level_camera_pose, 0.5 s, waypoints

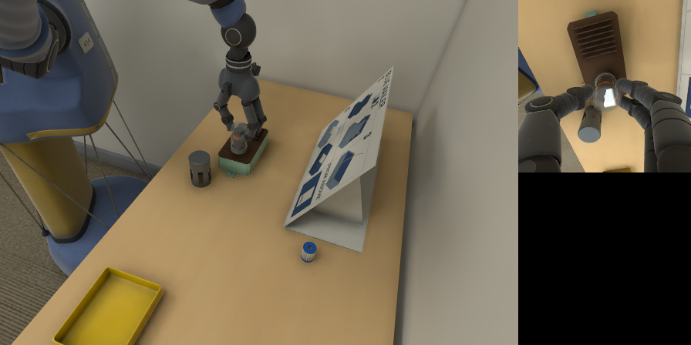R -29 569 759, 1 100 0, 80 -1 -60, 35, tips 0 -28 176, 15 28 178, -15 31 178. Base. Camera 686, 3 69 72, 100 -5 0
R493642440501600500580499440035t500500500i500500500m500500500 B500500500

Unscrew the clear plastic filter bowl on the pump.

R492642439501600500584499446046t500494500i500507500m500506500
